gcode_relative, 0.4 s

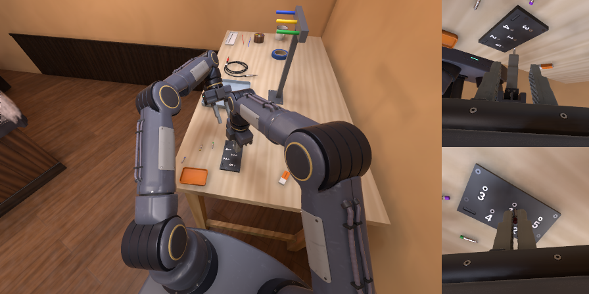R 468 157 60, 0 0 -100, -64 -77 0, 5. L 541 242 119, -45 -54 -71, 77 -64 0, 36. Camera 42 33 626, 56 26 -79, 41 -91 0

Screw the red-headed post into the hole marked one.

T1 G91 G1 X0.4 Y0.7 Z-8.3 A-0.2 B-0.1 C0.0 S0.0
T2 G91 G1 X-0.2 Y-0.7 Z0.1
